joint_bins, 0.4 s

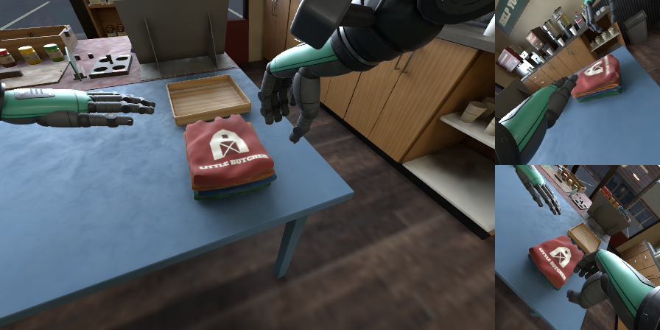R joints 131 53 -91 125 86 -66 43, 473 -56 194, 6 4 -100, 82 57 7, 36, tips 15 21 124, 21 73 125, 4 72 126, -12 73 121, -28 74 109. L joints 75 90 -52 119 116 -50 -27, 497 251 130, 15 -20 -97, -62 74 -25, 29, tips 55 -104 75, 27 -143 97, 4 -153 102, -18 -145 97, -40 -123 85. Torso joints 141. Base. Head 0 30. Camera 206 -1 378, 70 0 -71, 0 -100 0

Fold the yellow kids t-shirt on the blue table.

128 128 128 127 128 128 128 95 128 128 128 128 128 128 128 128 128 128 128 128 128 128 128 128 127 128 127 128 128 128 80 128 128 128 128 128 128 128 128 128 128 128 128 128 128 128 128 108 184 142 128 128
